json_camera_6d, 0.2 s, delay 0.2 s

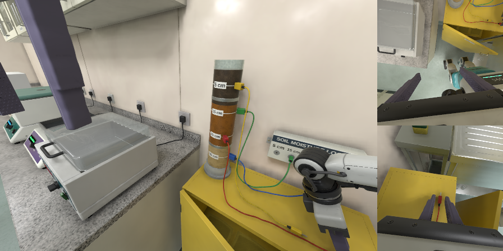R 404 325 368, 41 91 11, -58 35 -74, 31. L -193 -20 182, 0 91 42, 94 14 -30, 128. Base. Camera 489, 0 -91 -42
{"right": {"position": [0.404, 0.325, 0.368], "rotation": [0.709, -0.239, -0.664, -0.576, 0.348, -0.740], "gripper": 0.031}, "left": {"position": [-0.193, -0.020, 0.182], "rotation": [0.328, -0.399, 0.856, 0.945, 0.139, -0.297], "gripper": 0.128}, "base": [0.000, 0.000, 0.000]}

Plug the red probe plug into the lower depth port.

{"right": {"position": [0.404, 0.344, 0.377], "rotation": [0.709, -0.240, -0.663, -0.575, 0.348, -0.740], "gripper": 0.031}, "left": {"position": [-0.193, -0.020, 0.182], "rotation": [0.328, -0.398, 0.856, 0.945, 0.139, -0.297], "gripper": 0.128}, "base": [0.000, 0.000, 0.000]}
